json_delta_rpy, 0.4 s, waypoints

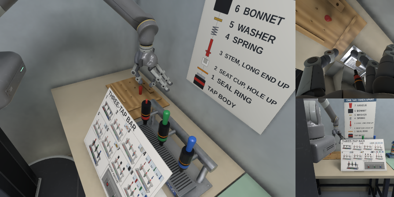R 674 131 183, 4 -3 -100, 79 -61 5, 37, tips 0 -31 175, 30 122 160, 0 29 178, -30 125 157. Camera 473 -584 703, 22 73 -65, 97 -24 6

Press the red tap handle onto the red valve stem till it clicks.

{"arm": {"position": {"x": 2.6, "y": 118.7, "z": -77.8}, "rotation": {"roll": 0.2, "pitch": -0.3, "yaw": 0.1}, "thumb": {"thumb_x": 0.0, "thumb_y": -0.4, "thumb_z": 0.1}, "index": {"index_x": 0.0, "index_y": 3.9, "index_z": -3.9}, "middle": {"middle_x": 0.0, "middle_y": -0.2, "middle_z": 0.2}, "ring": {"ring_x": 0.0, "ring_y": -0.2, "ring_z": 0.2}}}
